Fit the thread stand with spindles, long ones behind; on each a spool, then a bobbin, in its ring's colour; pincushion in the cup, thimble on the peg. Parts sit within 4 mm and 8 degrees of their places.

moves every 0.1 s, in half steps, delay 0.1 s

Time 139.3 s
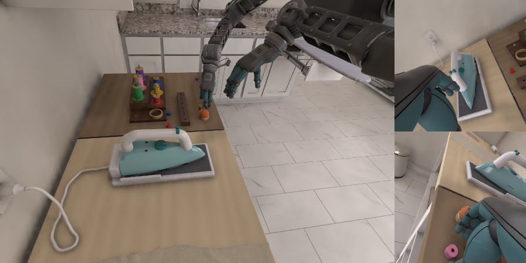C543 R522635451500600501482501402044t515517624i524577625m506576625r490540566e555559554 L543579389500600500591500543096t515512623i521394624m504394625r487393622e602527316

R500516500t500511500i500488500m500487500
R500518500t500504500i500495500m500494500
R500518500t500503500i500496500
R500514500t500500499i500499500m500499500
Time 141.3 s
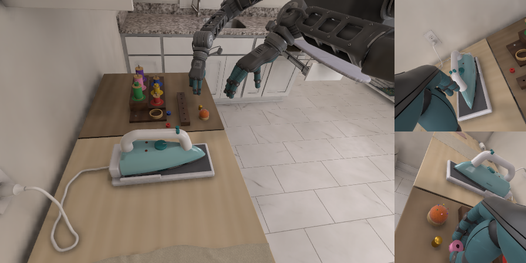C543 R504620454499600501474501403015t515531624i524561625m507560625r490542558e548552554 L543579389500600500590500543096t515512623i521394624m504394625r487393622e602527316

R402462516500512500500t501506498i500497499r500500499
R402466516500512500500t501504499m500497499
R402468516500512500500
R400468515500512500500m500498499
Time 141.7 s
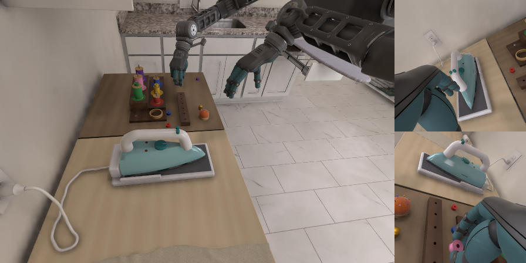C543 R483612458500600501466501406014t515532624i524561625m506560625r490542558e543552549 L543579389500600500590500543096t515512623i521394624m504394625r487393622e602527316

R400468515500512500500t500505499
R400472515502512501500
R400474515501512503500
R399476516499512502500t500504499m500499500r500500501
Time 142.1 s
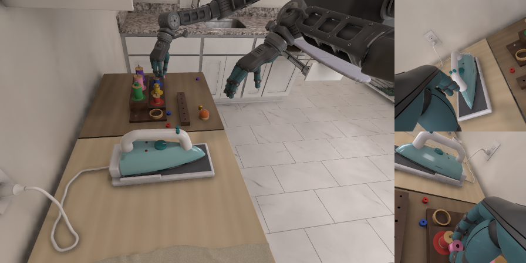C543 R462606461500600501458501409014t515532624i524561625m506560625r490542558e536553541 L543579389500600500590500543096t515512623i521394624m504394625r487393622e602527316

R402482516500510500500
R410488514502510501500i499498500
R432498508502508501500t501503499r500500501
R456506506502506501500
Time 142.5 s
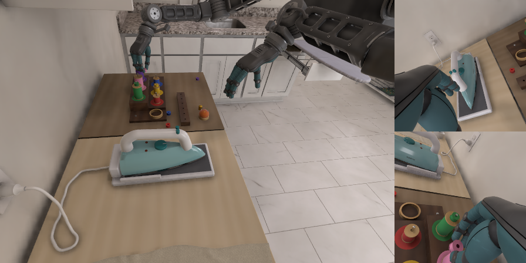C543 R442602464500600501451501413014t515532624i524562625m506560625r490542559e528553530 L543579389500600500590500543096t515512623i521394624m504394625r487393622e602527316

R479512504t501502499i499498499m500499499r500500501
R492510502499502502500r500499501
R497508501r500499501
Rt500506499i500497499m500498499
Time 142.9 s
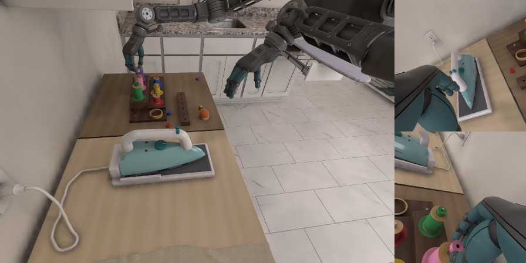C543 R438604465500600501449501414014t515531624i523561625m506560625r490541560e527553527 L543579389500600500591500543096t515512623i521394624m504394625r487393622e602527316

Rt501510498i500495499m500496499r500501498
hold
Ri499494499r500501497
Rt500507498i499496499
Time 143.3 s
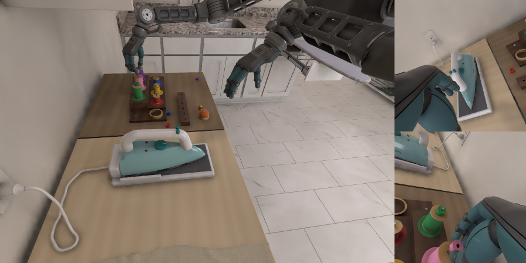C543 R437604465500600501449500414013t515533624i524561625m506560625r490542559e527553527 L543579389500600500591500543096t515512623i521394624m504394625r487393622e602527316

Rt500504499i499497499m500498499r500501498
Rt500503499i499498499r500501500
Rt500501500m500499500r500500502
R499500502497500501500i500499500r500499504
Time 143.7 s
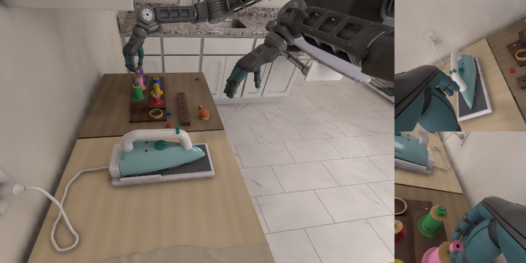C543 R437604465499600501449500414014t515532624i524561625m506560625r490543557e527553527 L543579389500600500590500543096t515512623i521394624m504394625r487393622e602527316

R501502503495500501500r500498504
R501504503t500502500m501500500r500499503
Rt500501500r500499502
R498504499r500500502
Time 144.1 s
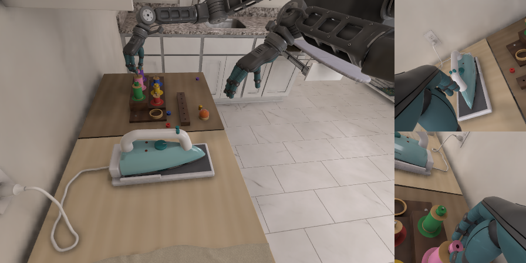C543 R438605465499600498449498414015t515531625i524561626m506560626r490541562e528554528 L543579389500600500591500543096t515512623i521394624m504394625r487393622e602527316

R500506500m500500499
Rr500500502
Rt501501500
R500502500
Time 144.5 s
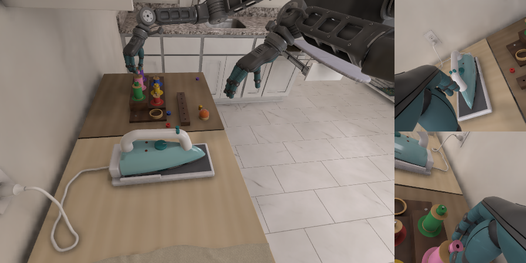C543 R437605465499600498449498414015t515531625i524561626m507561625r490541564e528554528 L543579389500600500590500543096t515512623i521394624m504394625r487393622e602527316

Ri500500499
Rt500501499
hold
R500502500t500506498i499497499m499497499
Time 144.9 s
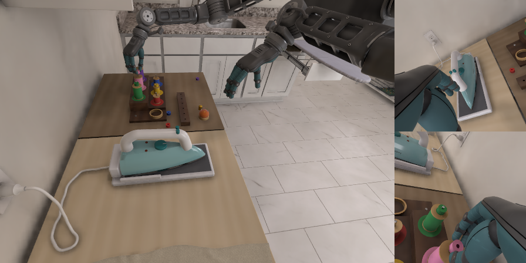C543 R437606465499600498449498414016t515531624i524562625m507561625r490541564e528554528 L543579389500600500591500543096t515512623i521394624m504394625r487393622e602527316

R498504499t501515495i498492498m499493497r500500499
R501510498t503525490i498487496m499488495r500500497
R504516500t504531486i497484494m499485493
R505520503t504530487r500500497
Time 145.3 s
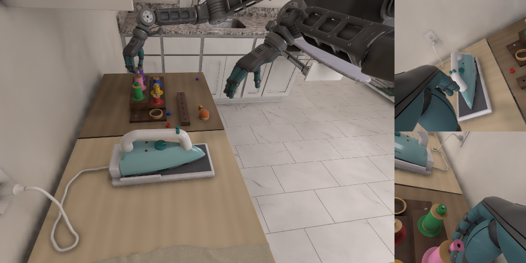C543 R437607465499600498449498414011t515534623i524560625m506559624r490541562e528554527 L543579389500600500591500543096t515512623i521394624m504394625r487393622e602527316

R505524503t503529488r500500497
R503526502t503528488m500488494
R503528502t503526489i499485495m501489495r500501497
R503522502t502524490i499486495m501490496
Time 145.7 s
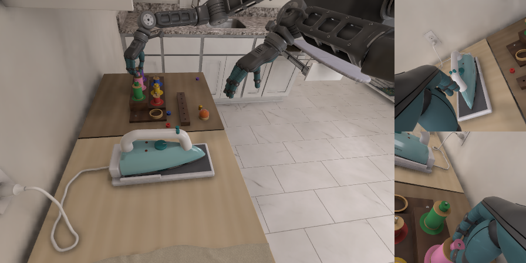C543 R438610465499600498449498414010t515534623i523561625m505558624r490541559e528555527 L543579389500600500590500543096t515512623i521394624m504394625r487393622e602527316

Rt502522491i498487495r500501498
R506516501t501520493i497488496m500490496r500501498
R502508501t501518494
R500504500t501517494i498489496m500491496r500501499
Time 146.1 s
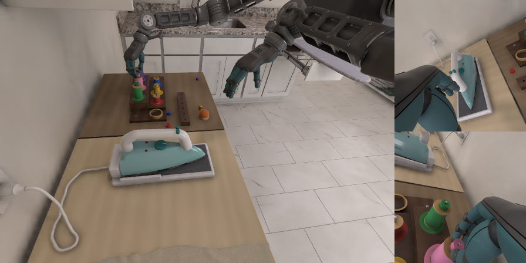C543 R437610465499600498449498414011t516534623i524561625m506559625r490542556e528555526 L542579389500600500590500543096t515512623i521394624m504394625r487393622e602527316

hold
Rt501517494i498490496m499492496
Ri498490497
Rt501518494
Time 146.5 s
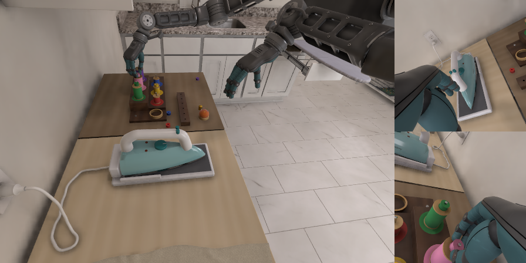C543 R437610465499600498449498414011t515534623i524561625m506559625r490543556e528555526 L543579389500600500591500543096t515512623i521394624m504394625r487393622e602527316

Rt500509497i499495498m500496498
Rt500499500i500500499m501500500
Rt500498500i500502500m501502500
R502504501t500496500i500504500m500504500
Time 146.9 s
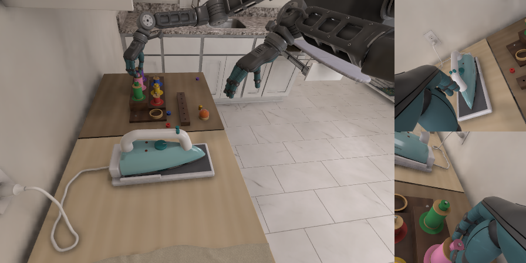C543 R437610465499600498449498414014t516533623i524562625m506560625r490543556e528555526 L543579389500600500591500543096t515512623i521394624m504394625r487393622e602527316

Rt500489500i500510500m500512500r500499502
Rt500482501i500516500m500518500r500498506
R502494501i500511500m500513500r500497507
R504482498t500494500i500505500m500509500r500498506
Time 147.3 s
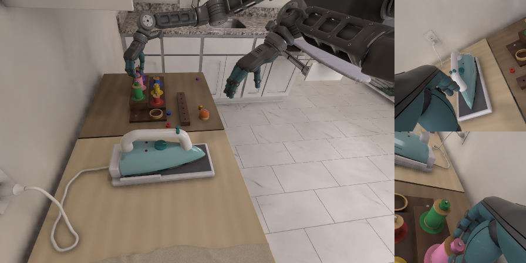C543 R437610465499600498449498414040t516519624i524575625m507574625r490541559e528555526 L543579389500600500591500543096t515512623i521394624m504394625r487393622e602527316

R512470484m500501500r500499505
R526464464r500500503e501490517
R544470442m500498500
R556486426502500501500
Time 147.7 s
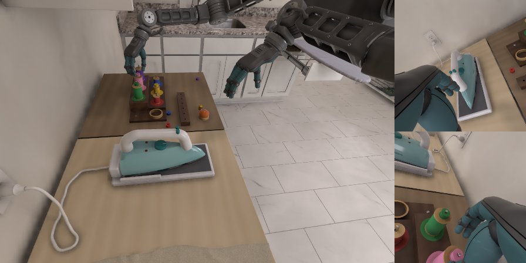C543 R441604460499600498449498414046t516516624i524577625m506578625r490540565e528554529 L543579389500600500590500543096t515512623i521394624m504394625r487393622e602527316

R564504417
R568516415501500498500
R564524417
R563532419
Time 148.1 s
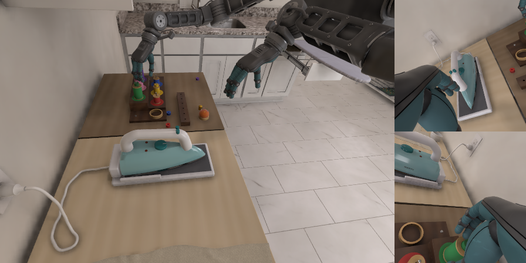C543 R454605443499600500449499414045t516517624i524577625m506577625r490540566e530558526 L543579389500600500590500543096t515512623i521394624m504394625r487393622e602527316

R562538421
R560542419
R558550423503498499500
R556556426
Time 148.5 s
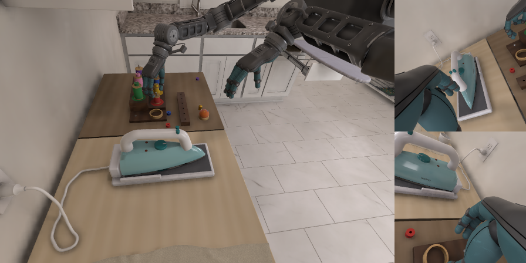C543 R467614426499600500449499414045t516517624i524577625m506577625r490540566e532565518 L543579389500600500590500543096t515512623i521394624m504394625r487393622e602527316

R550564437
R541572448
R528568465
R513554482
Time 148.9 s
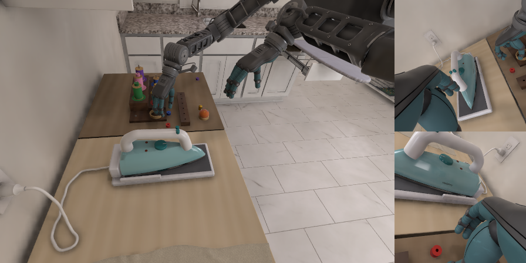C543 R477628413499600501450500414045t516517624i524577625m506577625r490540566e536571509 L543579389500600500590500543096t515512623i521394624m504394625r487393622e602527316

R502534497
R500520500
R500512500
hold
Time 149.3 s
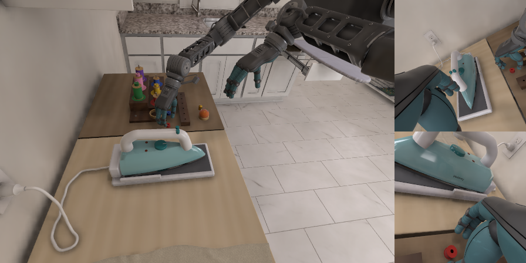C543 R478634412499600501450500414045t516517624i524577625m506577625r490540566e537572508 L543579389500600500591500543096t515512623i521394624m504394625r487393622e602527316

hold
hold
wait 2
R499504502t499511500i500489500m500489500
R498512503
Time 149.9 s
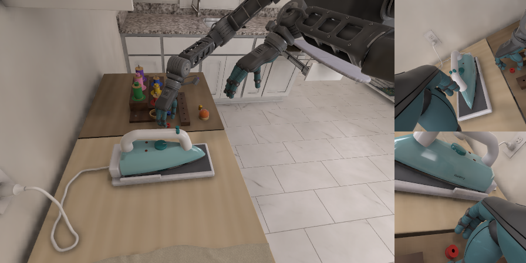C543 R478635412499600501450500413045t516517624i524577625m506576625r490540566e537572508 L543579389500600500591500543096t515512623i521394624m504394625r487393622e602527316

R499518502t500511500i500488500m500489500
R500520500t500508500i500495500m500496500
R501516498t500501500i500495500m500496500
R500514500t500502500m500497500
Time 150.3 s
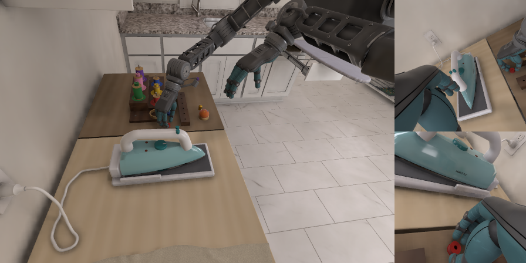C543 R477638412499600501450500414019t515530624i524564625m506564625r490540566e537573507 L543579389500600500590500543096t515512623i521394624m504394625r487393622e602527316

R500508500t500499500i499499500m499500500
Rt501505499i499498499m500499499r500500499
Rt501510498i499496499m500496499r500500497
Rt501511498i500495499m500495499
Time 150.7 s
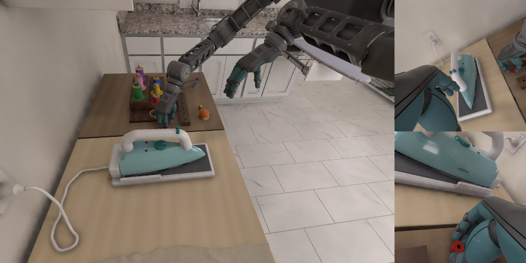C543 R477640412499600501450500413016t515531624i523561625m506562625r490540565e538573506 L543579389500600500590500543096t515512623i521394624m504394625r487393622e602527316

Rt501509498r500500497
R500498500i499494498m500495498r500500497
R497488505t500508498
R492474514t500507498r500501497
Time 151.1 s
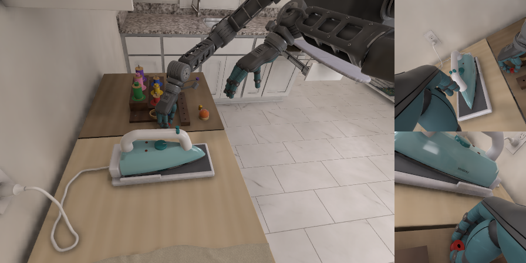C543 R478639412499600501450500413013t515533624i524560625m506561625r490540561e537573507 L543579389500600500591500543096t515512623i521394624m504394625r487393622e602527316

R482458534t500506498i499496499m500496499r500501497
R472446553m500497499
R466440568i500497499r500501498
R463442573t501506499
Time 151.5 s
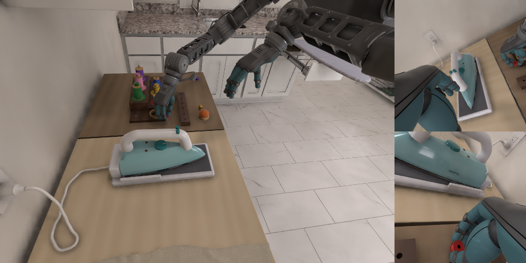C543 R473630421499600501450500414013t515532624i523560625m506561625r490541558e535569516 L543579389500600500591500543096t515512623i521394624m504394625r487393622e602527316

R462446575t501505499r500501500
R461452577e489462554
R461460577i499498500
R463472573r500500501
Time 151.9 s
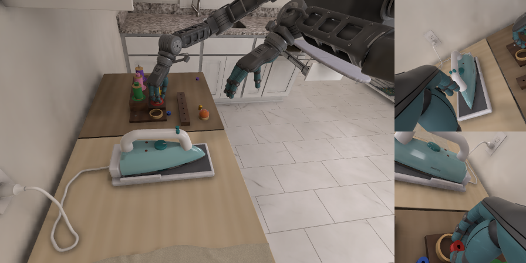C543 R465619437499600501450500414014t515532624i524560625m507561625r490542557e533562528 L543579389500600500591500543096t515512623i521394624m504394625r487393622e602527316

R474490554t501505499
R484504535t501503499i500498499m500498499r500500501
R492512516r500499502
R497512505m500499500
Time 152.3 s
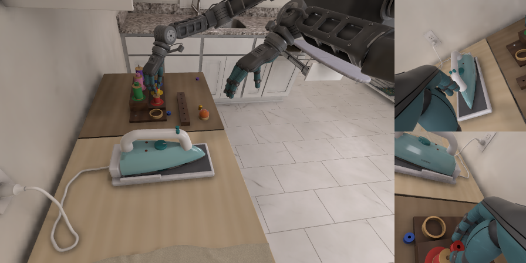C543 R460617447499600501450500414014t515531624i524560625m507561625r490542558e534560531 L543579389500600500590500543096t515512623i521394624m504394625r487393622e602527316

Rt501504499
Rt501505499m500498500
Ri499498500
Rm499497499
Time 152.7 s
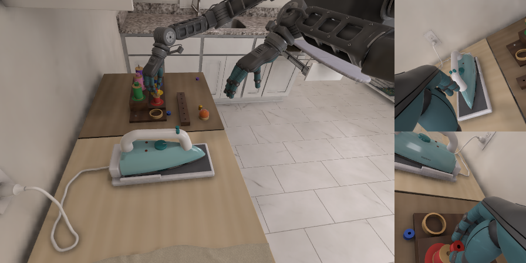C543 R460618447499600501450500414014t516532624i524560625m507561625r490541560e534560531 L543579389500600500590500543096t515512623i521394624m504394625r487393622e602527316

R500500500
Rt500504499m500498499
hold
hold
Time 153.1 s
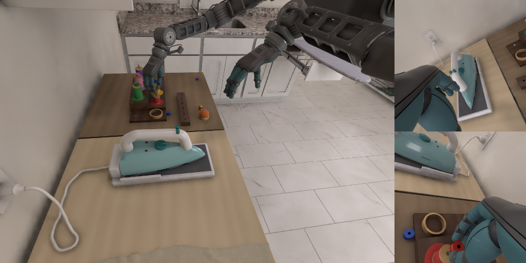C543 R460618447499600501450500414014t516532624i524560626m506561625r490541560e534560531 L543579389500600500591500543096t515512623i521394624m504394625r487393622e602527316

R502502501497500501500t500503499i500498499
R502504501r500500501
R502504501497500501500m500499499
R500504500m500498499
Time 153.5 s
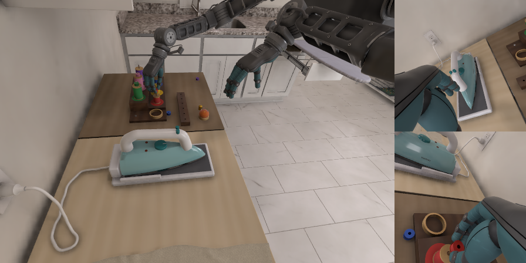C543 R461619447499600499450499414014t515531624i524560625m506561625r490541560e535560532 L543579389500600500591500543096t515512623i521394624m504394625r487393622e602527316

R500506500t501505499
R500508500t501506499i499498499m500497499r500500499
Ri499497499
Rr500501498
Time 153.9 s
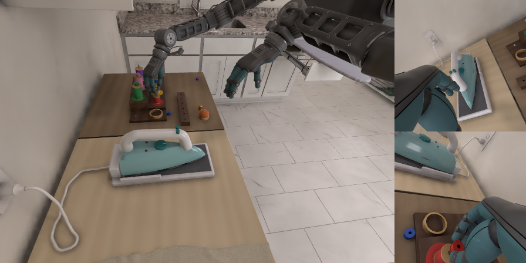C543 R460620447499600499450498414014t516532624i524560625m506561625r490541560e535561531 L543579389500600500590500543096t515512623i521394624m504394625r487393622e602527316

hold
Rt500505499
Rt501506499
R502504501t501513496i499494498m499494497
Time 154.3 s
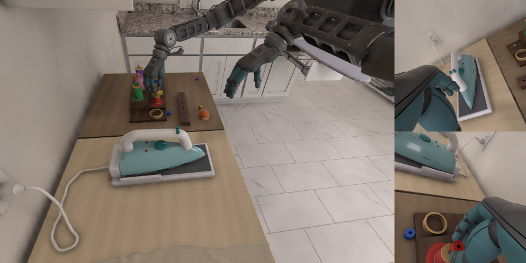C543 R460620447499600499450498414014t516532624i524560625m506561625r490542559e535561531 L543579389500600500590500543096t515512623i521394624m504394625r487393622e602527316

R502506501t502520493i499491497m499491496r500500499
R503512502t502519493r500500498
R505518503t502519493i498490497m500490496r500501498
R506522501t502521492i497488496m500489495
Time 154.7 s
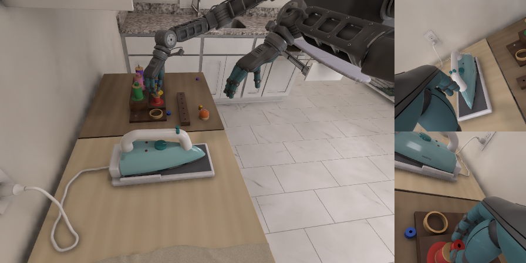C543 R461621448499600499450498414011t516534624i524560625m506560624r490542557e535561532 L543579389500600500590500543096t515512623i521394624m504394625r487393622e602527316

R504526500t502524490i497486495m500488494r500501499
R502526501t502523491m500488495
R502524501i498487495
Ri498489496
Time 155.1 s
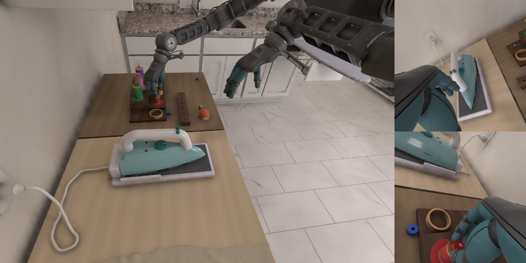C543 R461624447498600498450497414011t515533624i524559625m507560624r490543556e536562531 L542579389500600500590500543096t515512623i521394624m504394625r487393622e602527316

Rt503520493i498491497m499490496
R503510502t503519493i498492497m499491496
R500504500
R500502500
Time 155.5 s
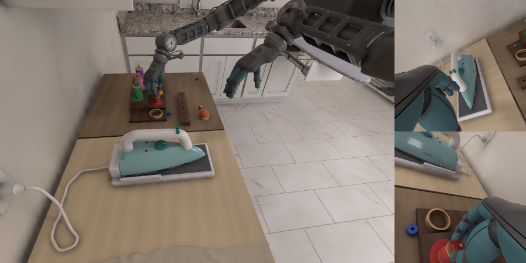C543 R461624447499600498450498414011t515533624i524559625m506560624r490543556e536562531 L543580389500600500590500543096t515512623i521394624m504394625r487393622e602527316

hold
hold
Rt502515495i498493498m500493497
R500502500500502500500t501505498i499498499m500497499
Rt500499500i500501500m500501500
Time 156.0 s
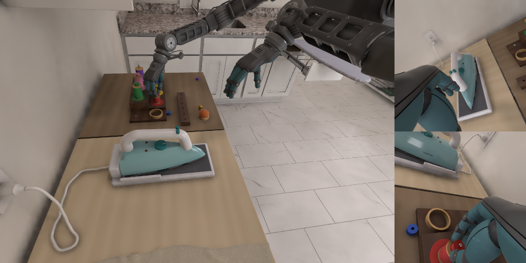C543 R461624447499600499450498414012t515533624i524559625m506560625r490543556e536562531 L543579389500600500591500543096t515512623i521394624m504394625r487393622e602527316

R500502500500500500500t500497500i500503500m500503500
Rt500496500i500505500m500505500
R501500498500498500500t500485500i501516500m500516500r500498504
R502498497500494500500i500516500m500518500r500499505
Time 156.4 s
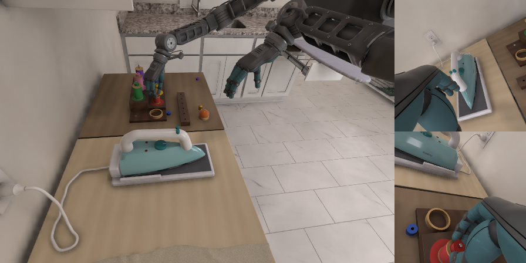C543 R461624448499600499449498414020t515529624i524564625m506564624r490543556e536562531 L543579389500600500591500543096t515512623i521394624m504394625r487393622e602527316

R507496492500490500500t500490500i500510500m500516500r500499505
R512498488500482500500t500497500m500503500r500499505
R519502484500474500500m500497501r500499504
R524506479502468501500r500499504
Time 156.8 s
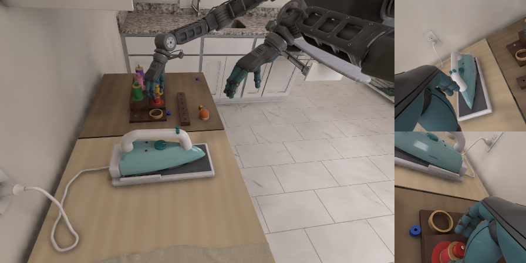C543 R462624446499600499458498409047t515517624i524577625m506580625r490541563e535562529 L543579389500600500590500543096t515512623i521394624m504394625r487393622e602527316

R529510475502464501500
R529512475501460498500
R527514474501460498500
R527516474502462501500
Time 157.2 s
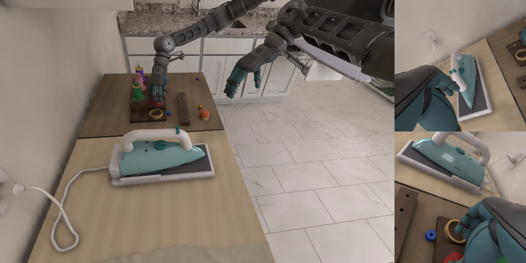C543 R468626441500600499484499401045t515517624i524577625m506577625r490541566e533563524 L543579389500600500590500543096t515512623i521394624m504394625r487393622e602527316

R529516475502462501500
R528518477500462500500
R525518478500464500500
R518514483500472500500
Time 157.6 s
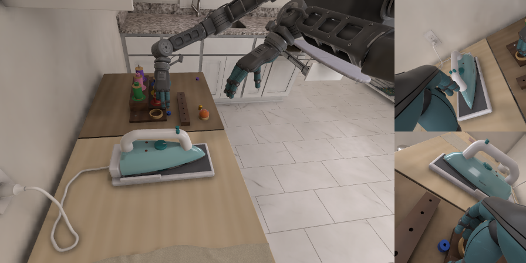C543 R474630436499600500512500401045t515517624i524577625m506577625r490541566e532564518 L543579389500600500590500543096t515512623i521394624m504394625r487393622e602527316

R512510488501482498500
R508508495503490499500
R504506498502494501500
hold
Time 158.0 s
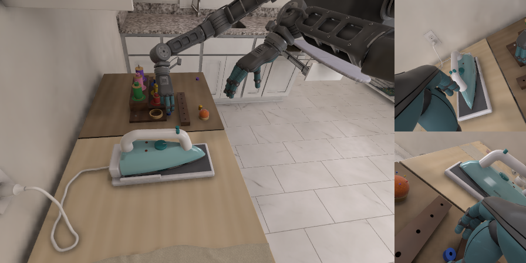C543 R476632434500600501524501403045t515517624i524577625m506577625r490541566e531565514 L543579389500600500591500543096t515512623i521394624m504394625r487393622e602527316

R500502500
hold
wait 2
R499508502t500511501i499489501m500488500
R498516503
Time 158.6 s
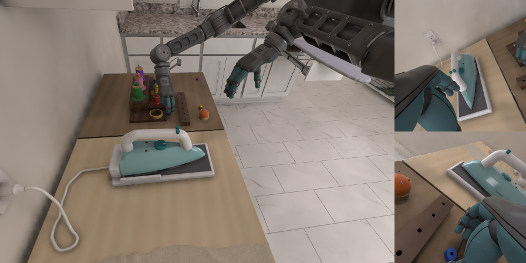C543 R476633434499600501525501403040t515519624i524574625m506574626r490541566e531565514 L543579389500600500590500543096t515512623i521394624m504394625r487393622e602527316

R498524503t500511500i500488500m500487499
R499526502m500494500
R500526500t500505500i500496500
R500520500t500502500i500499500m500499500
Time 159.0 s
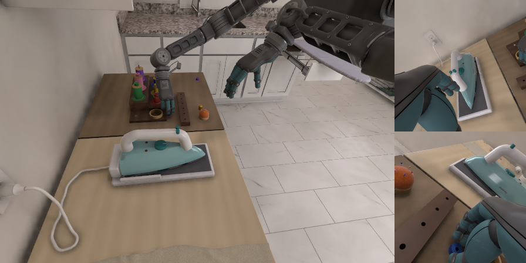C543 R476638434499600501525501403018t515530625i524563625m506562626r490541566e532566512 L543579389500600500590500543096t515512623i521394624m504394625r487393622e602527316

R500512500t500507498i499496499m500496498r500500498
R500504500t501511497i499494499m500494498r500500497
Rt500509498
Rt500507498r500500497
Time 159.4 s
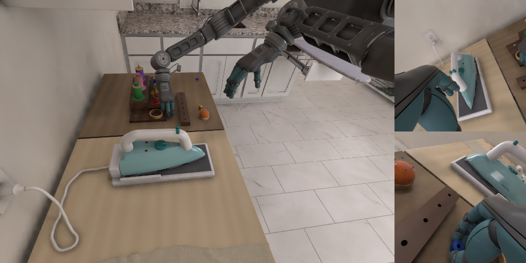C543 R476640434499600501525501403013t515532624i523561626m507560625r490541563e532567511 L543579389500600500591500543096t515512623i521394624m504394625r487393622e602527316

Rt500505499i500497499m500497499r500500497
R500498500t500504499i500498499m500498499
R500486500t500503499i500499499m500499499r500501498
R499468502t500502500m500499500
